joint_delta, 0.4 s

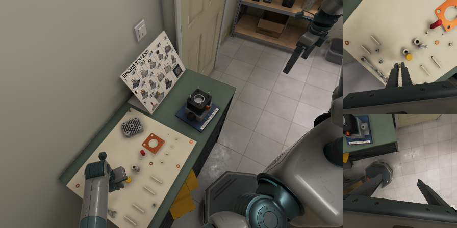R joints 159 -16 130 133 35 50 109, 353 -399 328, 0 0 -100, 0 -100 0, 128. L joints 105 80 -117 107 -91 77 13, 485 541 77, 1 0 -100, -24 -97 0, 10. Torso joints 743. Base. Camera 168 412 988, 44 -27 -86, -62 -78 -6

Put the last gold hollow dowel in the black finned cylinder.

R502497498498497505502500 L545410524567548546642490 T497 B500500500
